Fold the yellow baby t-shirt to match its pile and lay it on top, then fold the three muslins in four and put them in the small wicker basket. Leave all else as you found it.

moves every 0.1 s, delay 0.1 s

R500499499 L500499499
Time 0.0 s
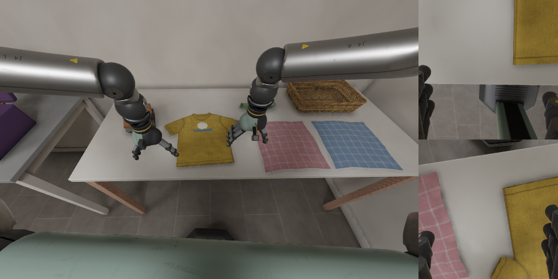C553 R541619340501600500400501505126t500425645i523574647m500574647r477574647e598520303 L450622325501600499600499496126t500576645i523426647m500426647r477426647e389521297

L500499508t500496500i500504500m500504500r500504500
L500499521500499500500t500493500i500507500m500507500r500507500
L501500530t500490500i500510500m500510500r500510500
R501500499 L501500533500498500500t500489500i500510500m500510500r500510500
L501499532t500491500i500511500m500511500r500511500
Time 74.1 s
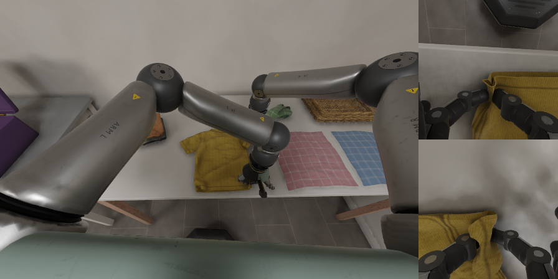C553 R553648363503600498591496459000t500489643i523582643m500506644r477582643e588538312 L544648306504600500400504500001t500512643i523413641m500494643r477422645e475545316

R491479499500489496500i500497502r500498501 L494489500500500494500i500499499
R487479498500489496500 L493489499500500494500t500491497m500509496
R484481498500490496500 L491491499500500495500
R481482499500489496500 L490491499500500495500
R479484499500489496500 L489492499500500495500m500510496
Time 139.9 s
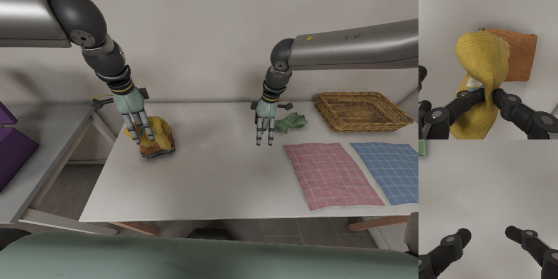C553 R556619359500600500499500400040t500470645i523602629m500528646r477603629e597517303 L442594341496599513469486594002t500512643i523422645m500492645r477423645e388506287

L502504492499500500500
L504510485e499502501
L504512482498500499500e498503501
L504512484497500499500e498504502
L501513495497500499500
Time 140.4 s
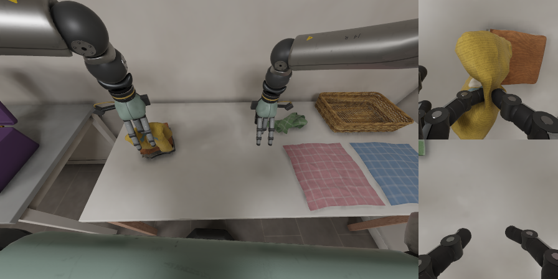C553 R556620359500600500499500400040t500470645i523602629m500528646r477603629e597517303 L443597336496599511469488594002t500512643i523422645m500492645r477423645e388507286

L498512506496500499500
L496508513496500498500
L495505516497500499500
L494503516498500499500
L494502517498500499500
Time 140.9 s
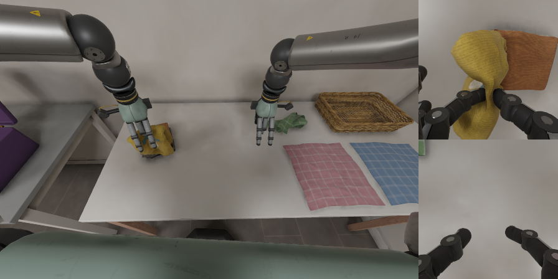C553 R556620359500600500499500400040t500470645i523602629m500528646r477603629e597517303 L442603339499600504469495595002t500512643i523422645m500492645r477423645e389510290

L494503517497500499500
L495504517497500499500
L494506518498500499500
L494509519497500499500
L494511519497500499500e516504515
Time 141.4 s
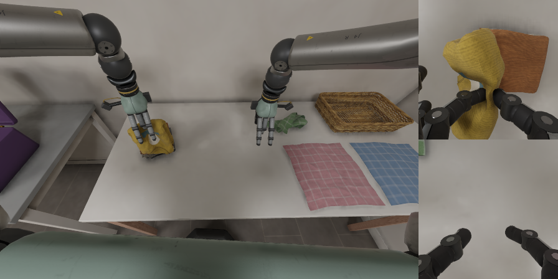C553 R556619359500600500499500400040t500470645i523602629m500528646r477603629e597517303 L439606349501600499469501595002t500512643i523422645m500492645r477423645e392512295

L494512519497500499500
L494511519497500499500
L494511519497500499500
L495513516497500499500
L495515515497500499500
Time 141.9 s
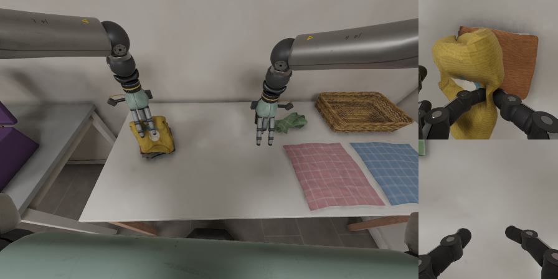C553 R556619359500600500499500400040t500470645i523602629m500528646r477603629e597517302 L435612360503600492469508595002t500512643i523422645m500492645r477423645e400515302

L495515513497499499500
L495515513497499499500
L496515513497500499500
L496515513497500499500
L497515511497500499500e520523517
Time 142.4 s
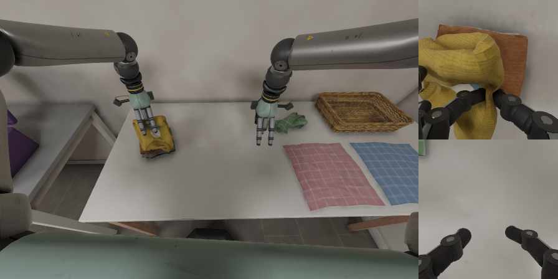C553 R556619359500600500499500400040t500470645i523602629m500528646r477603629e597517302 L432621368505599485469515594002t500512643i523422645m500492645r477423645e408522310

L498515508496500499500
L498516506496500499500
L497515505496500499500
L499509502
Lt500492497
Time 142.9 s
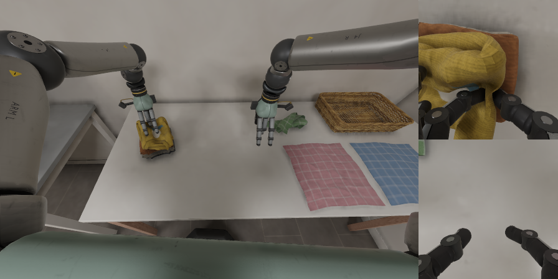C553 R556620359500600500499500400040t500470645i523602629m500528646r477603629e597517302 L431630373507597478469523592002t500512643i523422645m500492645r477423645e418533317

hold
hold
hold
hold
hold
hold
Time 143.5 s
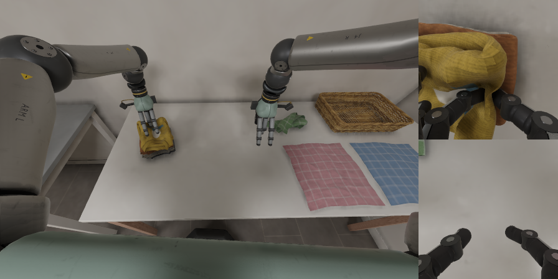C553 R556620359500600500499500400040t500470645i523602629m500528646r477603629e597517302 L431631374507597477469524592002t500512643i523422645m500492645r477423645e419534317

hold
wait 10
L499500501
L499501503
L499500503501500500500t500498499i500493497m500505497r500493497
L499499501503500501500t500508501i500486492m500492500r500486492
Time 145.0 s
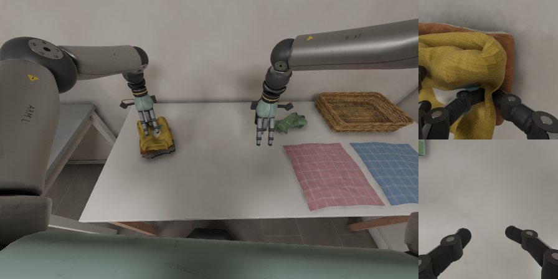C553 R556620359500600500499500400040t500470645i523602629m500528646r477603629e597517302 L430631375507597477470524592002t500512644i523422645m500492645r477422645e420535318

L498499500504500501500t500515501i500481488m500484501r500482489
L499499500504500501500t500516501i500483488m500482502r500486491
L499499501504500501500t500511501i500488491r500490493
L499499502504500501500t500505500i500493494m500494500r500493495
L500499501503500501500i500496497m500499500r500494496
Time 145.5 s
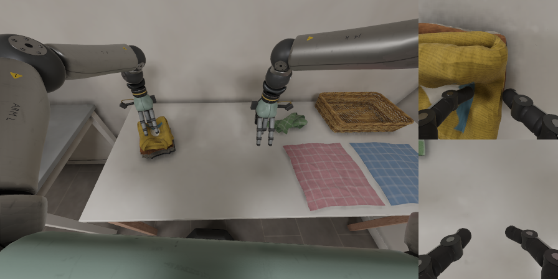C553 R556620359500600500499500400040t500470645i523602629m500528646r477603629e597517302 L430631376505599484469517594035t500527645i523400631m500474647r477403633e416533317

L500499501503500501500r500496497
L500499501504500501500
L499499502504500501500
L497499505503500501500r500498498e501508502
L496499508503500501500e504511504
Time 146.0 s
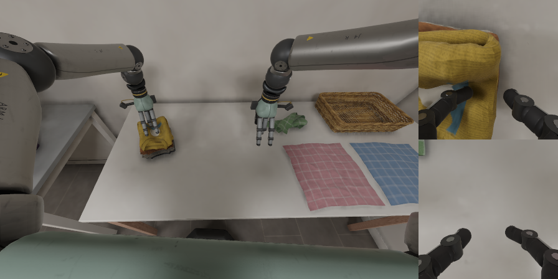C553 R556620359500600500499500400040t500470645i523602629m500528646r477603629e597517302 L429631378503599490469510595036t500527645i523397629m500474647r477399631e413532315

L496500509503500501500
L497499510503500501500
L497499510503500501500
L496497509503500501500
L496489505504500502500
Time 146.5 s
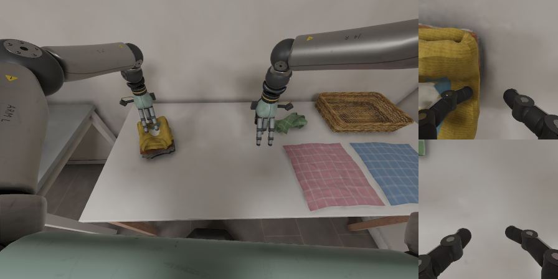C553 R556620359500600500499500400040t500470645i523602629m500528646r477603629e597517302 L427632384502600495469505595036t500527645i523397629m500474647r477399631e414535316

L497479501504500502500
L497473499504500501500
L497473498504500501500
L497474499504500501500
L497474498503500501500
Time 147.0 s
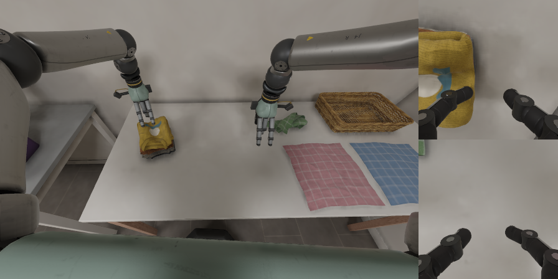C553 R556620359500600500499500400040t500470645i523602629m500528646r477603629e597517302 L425620386499600503469497595036t500527645i523397629m500474647r477399631e410529313

L496475490504500502500
L495476482505500502500
L494476478506500502500
L495477479505500501500
L497486486503500501500
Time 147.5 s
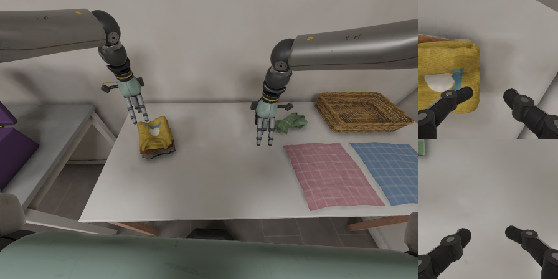C553 R556620359500600500499500400040t500470645i523602629m500528646r477603629e597517302 L422607379496599512469487594036t500527645i523397629m500474647r477399631e399520304

hold
L501500500
hold
hold
hold
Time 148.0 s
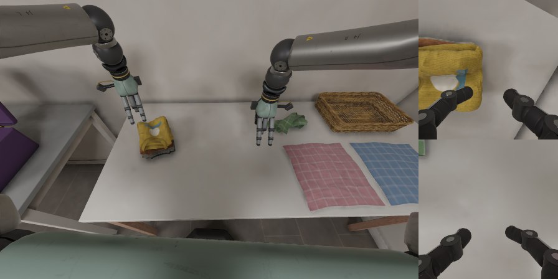C553 R556620359500600500499500400040t500470645i523602629m500528646r477603629e597517302 L422605378495599514469486594036t500527645i523397629m500474647r477399631e396518301

L498509491497500499500t500497500m500503500r500498498e502502502
L497520485494500498500m500505499r500499499
L496524483493500498500t500499500m500501500r500498498
L496525483494500498500t500499500m500502500r500498498
L496524483494500498500t500495499i500502501m500507498r500499499
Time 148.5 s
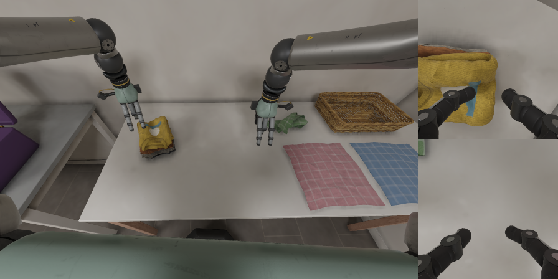C553 R556619359500600500499500400040t500470645i523602629m500528646r477603629e597517302 L420613372498600505469494595031t500525645i523397629m500477646r477400631e395521301

L496523484494500498500t500499500i500501500m500502500r500498498
L498523490496500498500i500499499m500499500r500496496
L500522496m500496501r500496496
L500522498
L500520499r500497498
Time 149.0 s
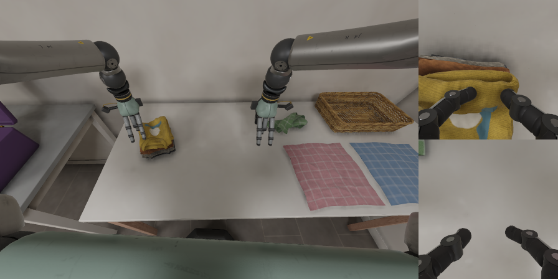C553 R556619359500600500499500400040t500470645i523602629m500528646r477603629e597517302 L419627367501600498469502595028t500524644i523397629m500478646r477400632e392527302

L501514499
L501509499r500497497
L501507499
L500506499r500499499e500511503
hold
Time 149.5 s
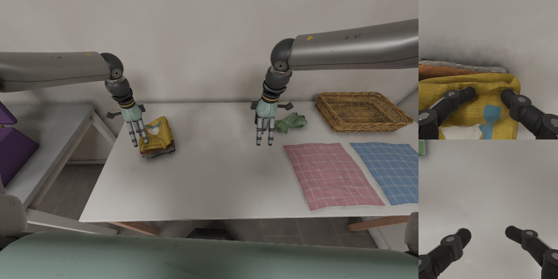C553 R556619359500600500499500400040t500470645i523602629m500528646r477603629e597517302 L419634367501600498469502595029t500524644i523397629m500477646r477397629e392532304

L500499499
L500486499t500501501
L501475498m500499501
L501468498e504483498
L503471499e507481499
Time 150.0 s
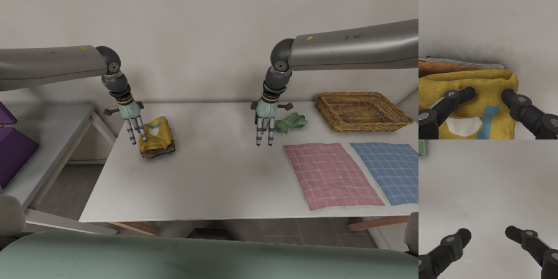C553 R556620359500600500499500400040t500470645i523602629m500528646r477603629e597517302 L419627367501600499469502595031t500525645i523397629m500477647r477397629e391531303

L517482504m500501500e516489508
L532493509
L540499512
L541499513
L540499511
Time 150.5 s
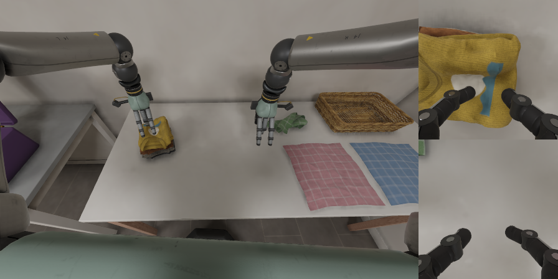C553 R556620359500600500499500400040t500470645i523602629m500528646r477603629e597517302 L432621371501600498469502595030t500525645i523397629m500477647r477397629e400526307

L537500510
L522509505
L508518501
L500522499
L499521500
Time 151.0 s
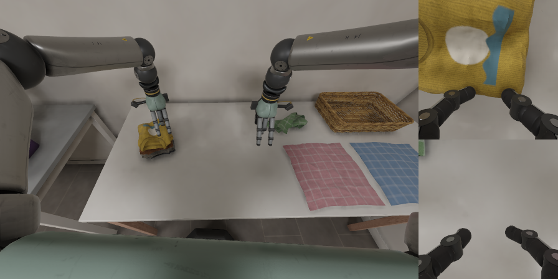C553 R556620359500600500499500400040t500470645i523602629m500528646r477603629e597517302 L445627375501600498469502595030t500525645i523397629m500477647r477397629e410529314

L499516499
L500509499
L500506498
L500506498
hold
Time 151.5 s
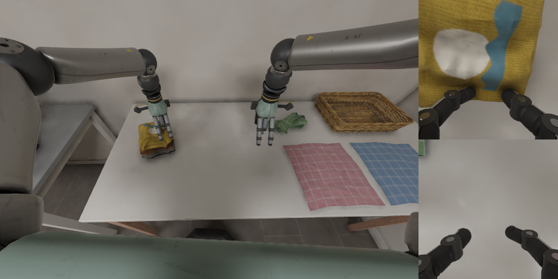C553 R556620359500600500499500400040t500470645i523602629m500528646r477603629e597517302 L445634375501600498469502595030t500525645i523397629m500477647r477397629e411534315

L500499499m500499500
L500487499t500500499
L500475499
L500468498
L503470497
